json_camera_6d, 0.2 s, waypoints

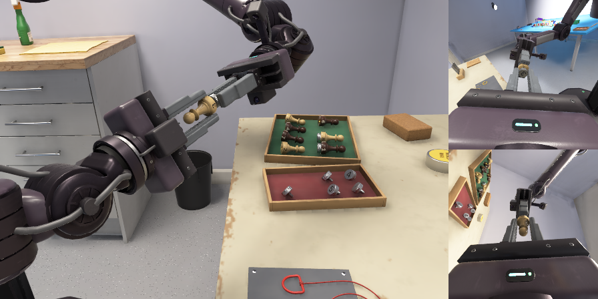R -30 -54 486, 60 -50 63, -47 -85 -22, 26. L -8 -72 509, -60 50 -63, -72 2 70, 19. Camera 350, -5 -90 -43
{"right": {"position": [-0.030, -0.054, 0.486], "rotation": [-0.650, 0.165, 0.742, -0.472, -0.852, -0.224], "gripper": 0.026}, "left": {"position": [-0.008, -0.072, 0.509], "rotation": [-0.360, -0.867, -0.344, -0.718, 0.023, 0.696], "gripper": 0.019}}

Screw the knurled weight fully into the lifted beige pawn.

{"right": {"position": [-0.030, -0.054, 0.486], "rotation": [-0.648, 0.165, 0.743, -0.472, -0.853, -0.223], "gripper": 0.000}, "left": {"position": [-0.009, -0.072, 0.509], "rotation": [-0.359, -0.868, -0.344, -0.718, 0.022, 0.696], "gripper": 0.031}}
